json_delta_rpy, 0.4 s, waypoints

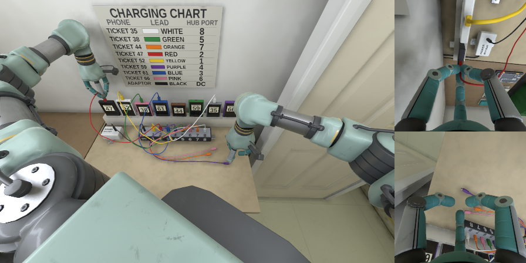R 430 93 85, 0 0 -100, -48 88 0, 23, tips 0 -20 133, 17 10 132, -17 10 132. L 331 708 177, -6 6 -100, -37 -93 -4, 0, tips 0 8 146, 6 -4 146, -7 -4 146. Base. Head 33 50. Camera 88 43 599, 54 35 -77, 55 -84 0

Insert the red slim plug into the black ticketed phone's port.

{"right": {"position": {"x": -0.1, "y": 3.5, "z": -19.1}, "rotation": {"roll": -0.1, "pitch": 0.1, "yaw": -0.2}, "grip": 0.11, "thumb": {"thumb_x": 0.0, "thumb_y": 4.4, "thumb_z": -1.3}, "index": {"index_x": -4.7, "index_y": -2.2, "index_z": -1.8}, "middle": {"middle_x": 4.7, "middle_y": -2.2, "middle_z": -1.8}}, "left": {"position": {"x": 0.3, "y": 1.3, "z": 3.5}, "rotation": {"roll": -0.3, "pitch": 0.2, "yaw": 0.0}, "grip": 0.16, "thumb": {"thumb_x": 0.0, "thumb_y": 12.9, "thumb_z": 0.9}, "index": {"index_x": 11.8, "index_y": -6.4, "index_z": 0.9}, "middle": {"middle_x": -11.2, "middle_y": -6.5, "middle_z": 0.9}}, "base": {"forward": 0.0, "left": -0.1, "turn_left": 0.0}, "head": {"pan": -0.2, "tilt": 0.0}}
